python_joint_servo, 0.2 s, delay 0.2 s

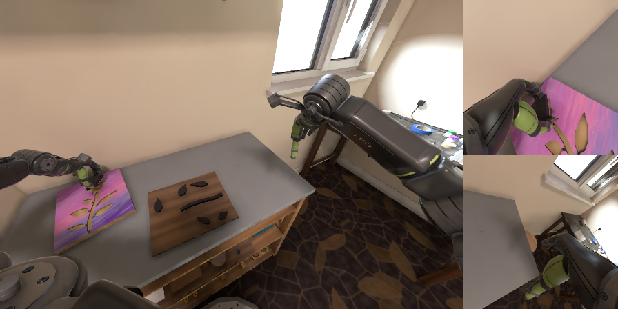R joints 88 17 -65 87 -128 97 -120, 568 -30 246, 0 0 -100, 100 0 0, 96, tips 15 -12 123, 21 106 124, 4 106 125, -13 107 122, -28 104 102. L joints 64 107 -86 86 86 -33 23, 317 701 65, 1 -1 -100, -81 -58 0, 51, tips 16 -14 124, 24 -79 125, 7 -80 125, -10 -43 56, -22 -42 51. Torso joints 372. Base. Camera 102 31 551, 73 25 -64, 33 -94 0
right.servo_j([1.527, 0.288, -1.140, 1.523, -2.240, 1.700, -2.098])
right.gripper.move(0.096)
right.move_thumb(0.015, -0.012, 0.123)
right.move_index(0.021, 0.106, 0.124)
right.move_middle(0.004, 0.106, 0.125)
right.move_ring(-0.013, 0.107, 0.122)
right.move_little(-0.028, 0.104, 0.102)
left.servo_j([1.110, 1.870, -1.509, 1.506, 1.496, -0.575, 0.393])
left.gripper.move(0.051)
left.move_thumb(0.016, -0.014, 0.124)
left.move_index(0.024, -0.079, 0.125)
left.move_middle(0.007, -0.080, 0.125)
left.move_ring(-0.010, -0.043, 0.056)
left.move_little(-0.022, -0.042, 0.051)
torso.move(0.372)
base.move(0.000, 0.000, 0.000)

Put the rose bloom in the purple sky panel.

right.servo_j([1.528, 0.289, -1.140, 1.524, -2.239, 1.700, -2.098])
left.servo_j([1.091, 1.843, -1.531, 1.477, 1.451, -0.546, 0.461])
left.gripper.move(0.036)
left.move_thumb(0.017, -0.029, 0.122)
left.move_index(0.023, -0.071, 0.124)
left.move_middle(0.006, -0.072, 0.124)
